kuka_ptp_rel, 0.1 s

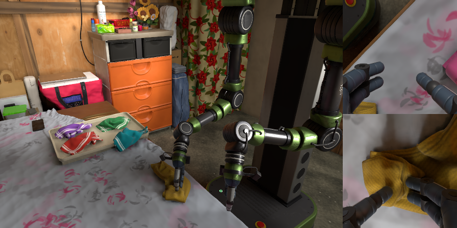R joints -9 -9 93 52 -43 114, 484 -70 499, 23 25 -94, -64 -69 -34, 18, tips 0 -18 145, 12 17 146, -12 17 146. L joints -18 -10 115 -34 -84 -122, 430 170 592, 0 0 -100, 74 67 0, 45, tips 0 32 146, 12 -30 146, -12 -30 147. Torso joints 398. Base. Camera 919 585 1192, -48 -77 -41, -85 53 0

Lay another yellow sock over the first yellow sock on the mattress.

R: PTP_REL {A1 -0.42, A2 0.44, A3 -0.45, A4 -0.22, A5 0.34, A6 0.37}
R: GRIP(18.4)
L: GRIP(45.1)
